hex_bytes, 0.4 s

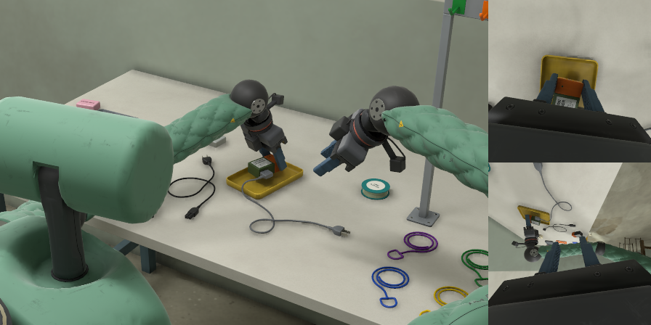R 154 746 1361, -51 73 46, -36 30 -88, 38. L 73 953 1742, 30 92 24, 63 0 -78, 45. Camera 995, 0 48 88, 100 0 0

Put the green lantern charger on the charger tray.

7FF800801800800800A827DB7F7834800800800AF4
